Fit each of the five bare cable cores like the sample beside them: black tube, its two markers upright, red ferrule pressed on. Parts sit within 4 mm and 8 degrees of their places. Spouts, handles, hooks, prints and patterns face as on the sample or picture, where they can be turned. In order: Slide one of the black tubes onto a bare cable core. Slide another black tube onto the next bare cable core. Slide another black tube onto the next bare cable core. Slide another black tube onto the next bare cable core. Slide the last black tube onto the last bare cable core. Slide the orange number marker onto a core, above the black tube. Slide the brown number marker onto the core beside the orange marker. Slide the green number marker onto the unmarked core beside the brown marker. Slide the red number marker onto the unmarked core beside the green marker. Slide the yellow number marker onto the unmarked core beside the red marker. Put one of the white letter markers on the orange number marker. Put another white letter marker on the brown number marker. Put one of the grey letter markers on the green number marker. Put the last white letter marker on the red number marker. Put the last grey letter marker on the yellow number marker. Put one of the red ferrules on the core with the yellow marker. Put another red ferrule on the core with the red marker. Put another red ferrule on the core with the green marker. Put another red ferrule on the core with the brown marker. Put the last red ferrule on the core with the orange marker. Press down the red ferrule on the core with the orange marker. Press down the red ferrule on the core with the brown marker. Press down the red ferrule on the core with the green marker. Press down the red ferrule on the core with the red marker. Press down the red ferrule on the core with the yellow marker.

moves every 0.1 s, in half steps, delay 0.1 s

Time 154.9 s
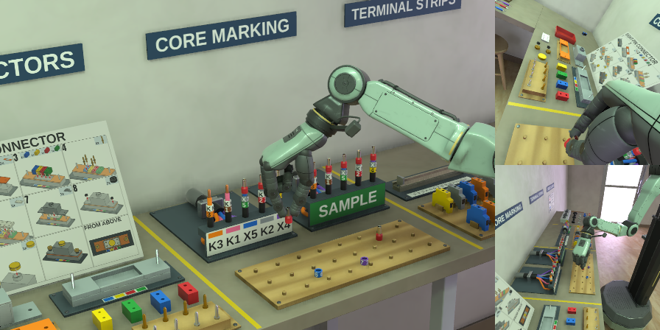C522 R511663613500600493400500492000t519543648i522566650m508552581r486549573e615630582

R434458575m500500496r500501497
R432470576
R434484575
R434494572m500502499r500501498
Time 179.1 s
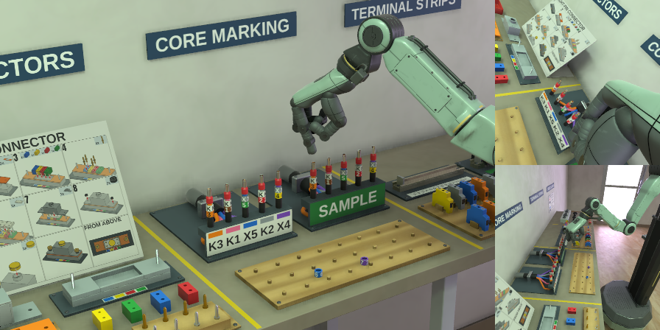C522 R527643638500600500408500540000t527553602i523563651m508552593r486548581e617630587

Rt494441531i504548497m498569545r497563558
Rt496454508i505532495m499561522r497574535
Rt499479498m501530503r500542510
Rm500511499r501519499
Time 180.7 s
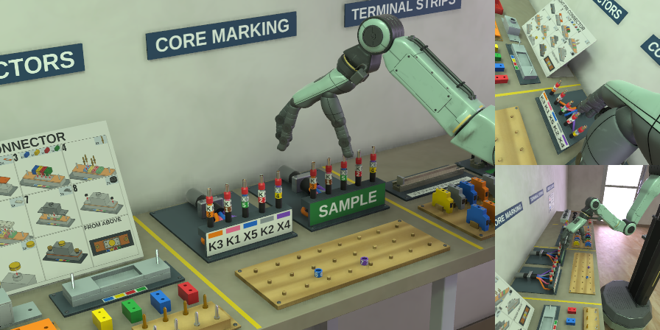C522 R527643638500600500408500540115t520487647i527623650m505625650r484626645e617630587

done
